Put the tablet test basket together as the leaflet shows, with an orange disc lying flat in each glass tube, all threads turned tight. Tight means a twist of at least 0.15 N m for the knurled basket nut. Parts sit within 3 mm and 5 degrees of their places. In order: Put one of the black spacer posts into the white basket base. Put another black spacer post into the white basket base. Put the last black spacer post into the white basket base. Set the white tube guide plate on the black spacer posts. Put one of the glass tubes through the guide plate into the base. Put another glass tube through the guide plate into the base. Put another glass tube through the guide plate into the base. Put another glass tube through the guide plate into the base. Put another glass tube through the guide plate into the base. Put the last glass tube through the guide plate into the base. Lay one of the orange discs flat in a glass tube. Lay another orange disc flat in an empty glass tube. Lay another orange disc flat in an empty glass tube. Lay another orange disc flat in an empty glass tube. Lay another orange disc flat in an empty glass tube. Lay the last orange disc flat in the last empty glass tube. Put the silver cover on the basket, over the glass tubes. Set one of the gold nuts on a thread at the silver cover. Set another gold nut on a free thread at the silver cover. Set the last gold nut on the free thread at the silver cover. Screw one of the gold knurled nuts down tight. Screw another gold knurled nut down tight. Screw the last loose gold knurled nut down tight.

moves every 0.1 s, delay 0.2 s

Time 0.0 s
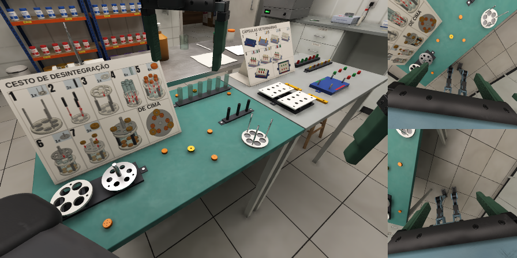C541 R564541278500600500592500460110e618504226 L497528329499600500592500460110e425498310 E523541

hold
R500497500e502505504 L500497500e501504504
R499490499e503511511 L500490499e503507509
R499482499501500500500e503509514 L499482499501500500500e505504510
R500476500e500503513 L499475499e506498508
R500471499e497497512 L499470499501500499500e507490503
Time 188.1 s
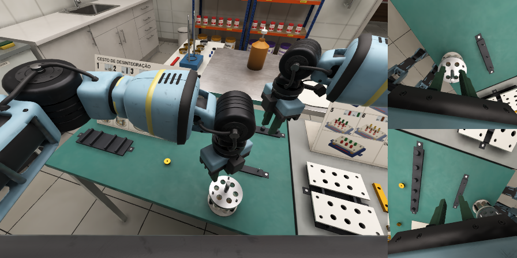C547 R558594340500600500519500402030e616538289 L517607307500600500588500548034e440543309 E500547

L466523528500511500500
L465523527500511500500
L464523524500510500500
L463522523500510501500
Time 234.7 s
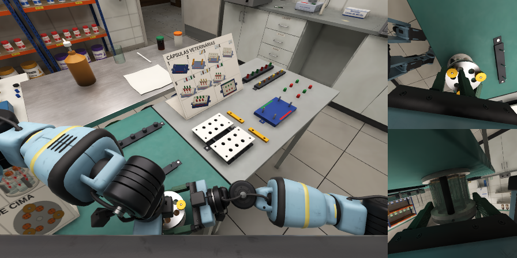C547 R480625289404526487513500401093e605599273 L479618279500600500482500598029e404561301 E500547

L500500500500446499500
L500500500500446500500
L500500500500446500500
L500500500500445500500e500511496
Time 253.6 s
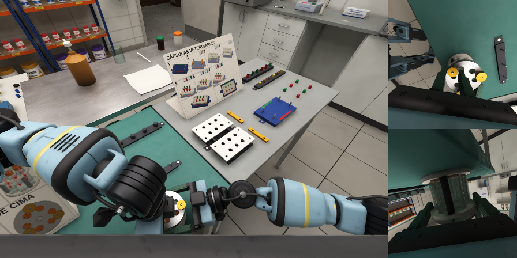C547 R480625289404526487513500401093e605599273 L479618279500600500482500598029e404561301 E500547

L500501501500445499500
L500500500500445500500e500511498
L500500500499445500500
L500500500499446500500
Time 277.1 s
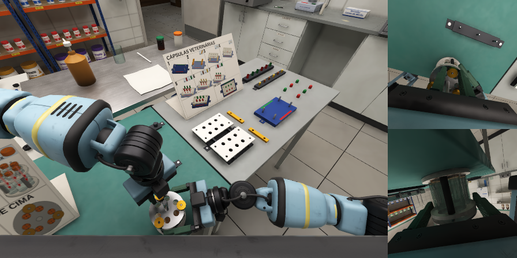C547 R480625288404525487513500401093e605599273 L476618296500600500563500577029e401542301 E500547

L500500500499446499500e499505499
L500501500500446499500
L500500500500445500500
L500500500499445500500e499505499
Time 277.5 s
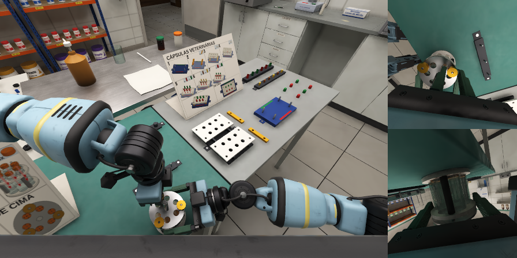C547 R480625288404525487513500401093e605599273 L476618296500600500485500599029e400545301 E500547

L500500500499445500500
L500500500500445500500
L500501500500445500500e499506499
L500500500500445500500
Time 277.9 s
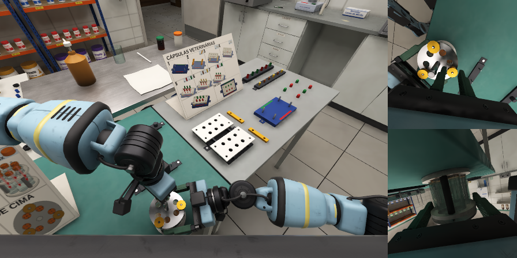C547 R480625289404526487513500401093e605599273 L476618296500600500417500555029e400547301 E500547

L500499501500445500500
L499501500499449499500
L499501500500468499500e498503499
L500500500500490500500
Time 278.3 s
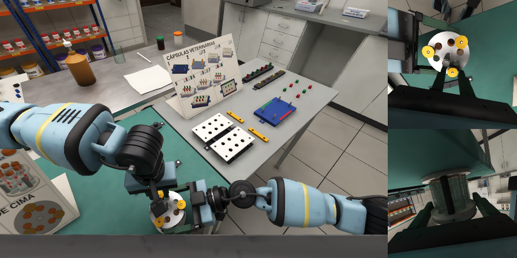C547 R480625289404526487513500401093e605599273 L476618296500600500403500475029e400551301 E500547

hold
hold
hold
L500500500500512500471
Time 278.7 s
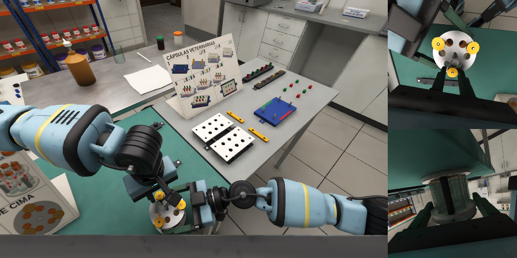C547 R480625288404525487513500401093e605599273 L476618296500600500414500449029e399551300 E500547

L500500500500526500500
L500500500500540500500
L500500500501549500500e502492502
L500500500501553500500
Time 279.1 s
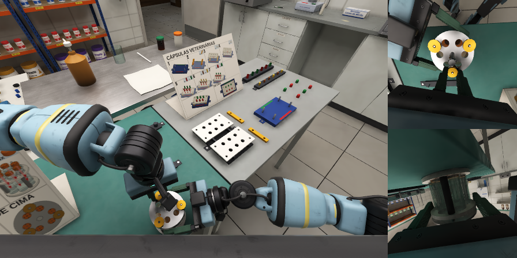C547 R480625289404526487513500401093e605599273 L476618296500600500406500466021e399551300 E500547

L500500500501555501500
L500500500501555501500e502492501
L500500500501555500500
L500500500501555500500
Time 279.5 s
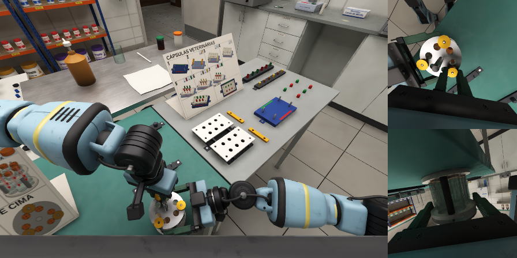C547 R480625288404525487513500401093e605599273 L476617296500600500410500543021e400548301 E500547

L500500500501554500500e502492501
L500500500501555501500
L500500500501555501500
L500500500501555500500
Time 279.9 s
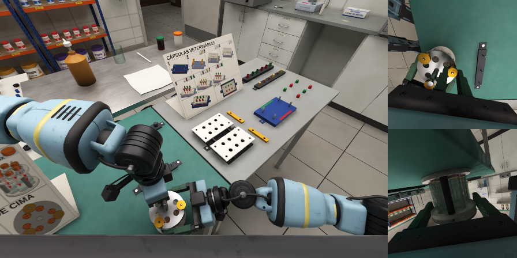C547 R480625289404525487513500401093e605599273 L476618296501600500471500596021e400545301 E500547

L500500500501555500500e501492500
L500500500501555500500
L500500500501554500500
L500500500501555500500
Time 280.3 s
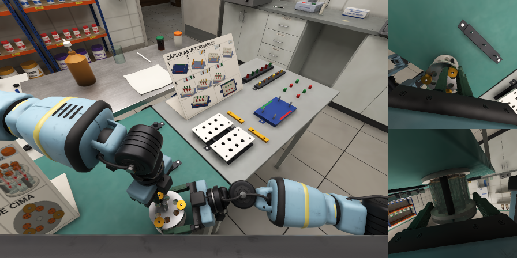C547 R480625289404526487513500401093e605599273 L476618296500600500552500585021e401543302 E500547

L500499500501555500500e502492501
L500499500501555500500
L500499501501555500500
L500499500501555500500e502493500
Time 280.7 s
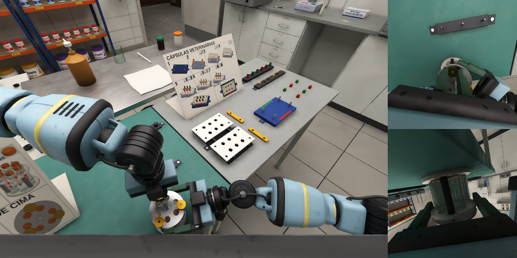C547 R480625289404525487513500401093e605599273 L476618296500600500598500518021e402540302 E500547

L500499500501555500500
L501499500501554500500
L501500501501555500500e502494501
L501500500501555499500
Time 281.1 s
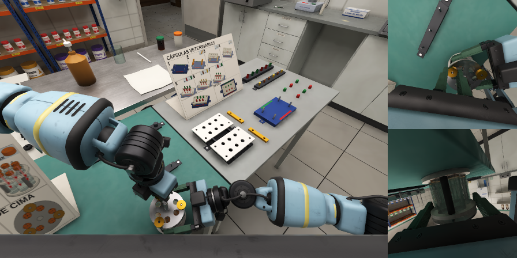C547 R480625289404526487513500401093e605599273 L476618296500600500580500440021e403538302 E500547

L500499500501551500500
L500499500501532500500
L501499500500511500500
hold
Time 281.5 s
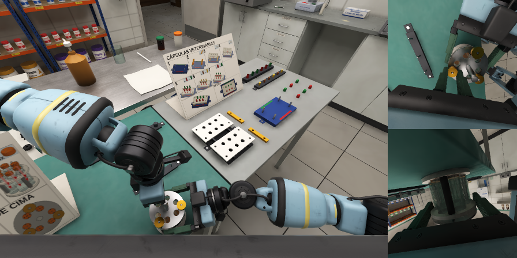C547 R480625288404525488513500401093e605599273 L476618296500600500511500401021e403536302 E500547

hold
L500500500500488499510
L500500500500474499508e499500499
L500500500500460500500
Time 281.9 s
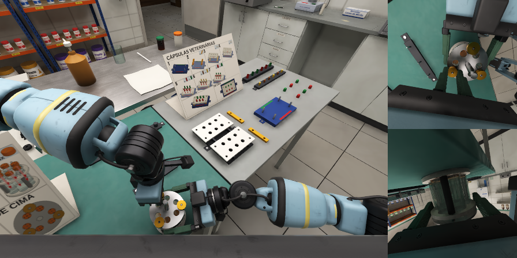C547 R480625289404525488513500401093e605599273 L476618296500600500501500400021e404536302 E500547

L500499500500450500500
L500500500499447500500
L500500500499445500500e499504500
L499501500499444500500
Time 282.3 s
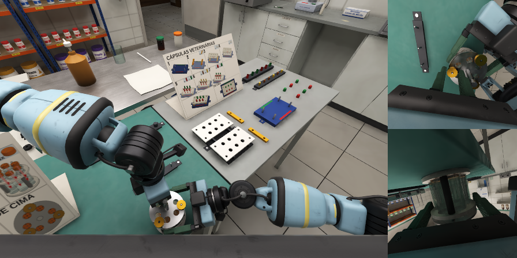C547 R480625289404525487513500401093e605599273 L476618296500600500554500416029e403537302 E500547

L500500500500445500500
L500500500500445500500e498504500
L500500500500446499500
L500500500499446499500
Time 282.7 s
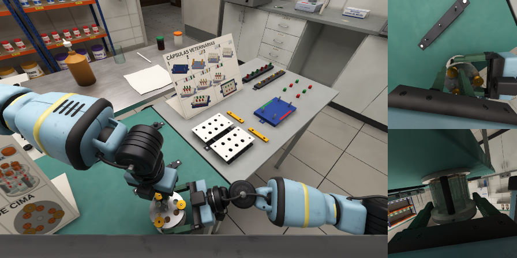C547 R480625289404526487513500401093e605599273 L476618296500600500599500485029e402539302 E500547

L500500500499445500500e498505500
L500500500500445500500
L500500500500445500500
L499500500499445500500e498504499
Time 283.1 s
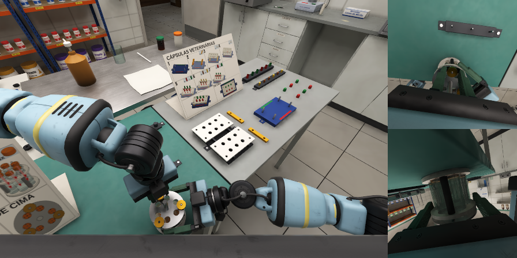C547 R480625289404525487513500401093e605599273 L476618296500600500578500563029e402542302 E500547

L500500500500445499500
L500500500500445499500
L500501499499445500500e499506500
L500500500499446500500
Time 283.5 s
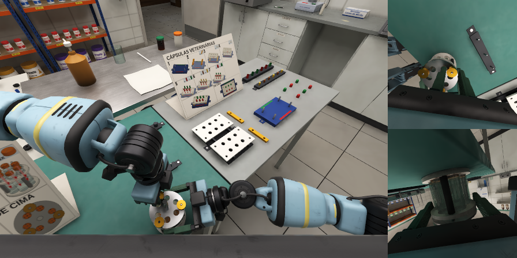C547 R480625289404526487513500401093e605599273 L476618296500600500506500600029e401544301 E500547

L500500500500445500500
L500500500500445500500e499506499
L500500500500446500500
L500500500499446500500
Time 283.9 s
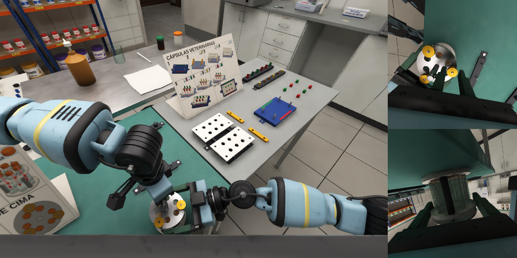C547 R480625289404525487513500401093e605599273 L476618296500600500429500571029e400547301 E500547

L500501500499445499500e498506500
L500500501500445500500
L499500500500449500500
L500499500500468500500
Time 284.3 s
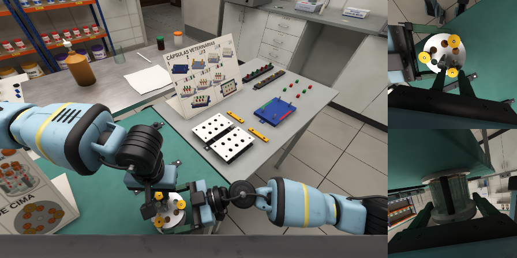C547 R480625289404525487513500401093e605599273 L476618296501600500400501496029e399550301 E500547

hold
hold
hold
L500501500500500500471
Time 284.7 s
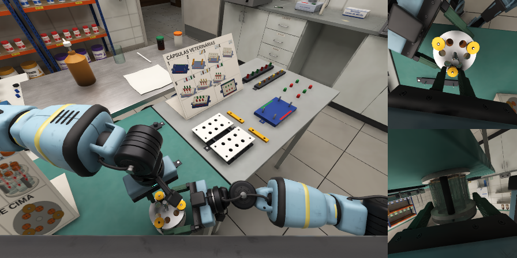C547 R480625288404526487513500401093e605599273 L476617296500600500414500449029e399552300 E500547

L500502500500502500500
L500502500500512500500
L500502500500525500500e500495500
L500502500500540500500
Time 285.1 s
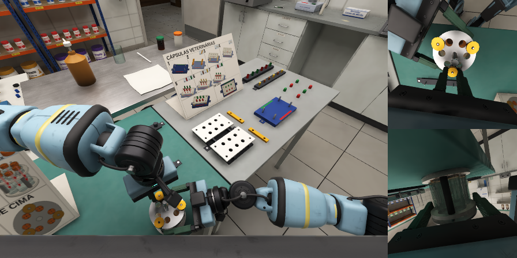C547 R480625288404526487513500401093e605599273 L476618296500600500412500452021e399552300 E500547

L500502500500550500500
L500502500500554500500e501493501
L500502500501555500500
L500502500501555500500
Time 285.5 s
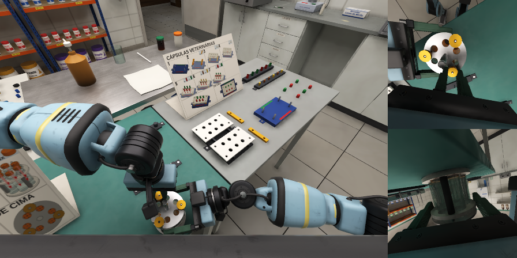C547 R480625289404525487513500401093e605599273 L476618296500600500401500513021e399550301 E500547

L500502500501556500500e502493502
L499502500501556500500
L499502500501555501500
L499502500501555501500
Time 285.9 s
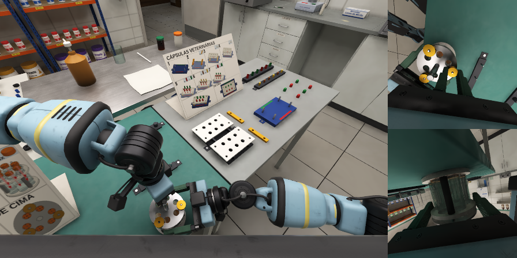C547 R480625288404525487513500401093e605599273 L476618296501600500443501582021e400546301 E500547

L499501500501556500500e502492500
L499501500501555500500
L500501500501556500500
L500501500501556500500e503493501
